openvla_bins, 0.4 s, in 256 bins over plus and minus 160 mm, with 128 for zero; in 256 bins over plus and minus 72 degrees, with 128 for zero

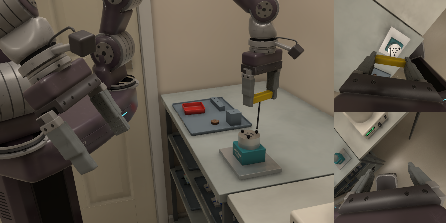R -94 47 488, 53 81 23, -33 45 -83, 94. L 242 -37 860, 6 92 38, -85 25 -47, 75. Base. Camera 503, -7 -92 -38

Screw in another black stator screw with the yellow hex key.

128 128 128 128 128 128 255 128 132 130 128 128 128 176 128 128 128
